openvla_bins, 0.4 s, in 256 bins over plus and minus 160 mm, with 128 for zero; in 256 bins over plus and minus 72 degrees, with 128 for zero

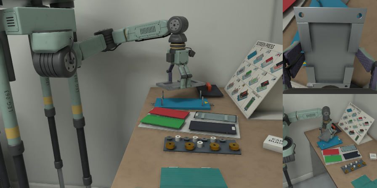R 156 -44 994, 3 96 29, -44 -25 86, 105. Base. Camera 339, -4 -96 -29

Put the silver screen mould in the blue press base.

127 139 112 129 172 141 204 128 128 128
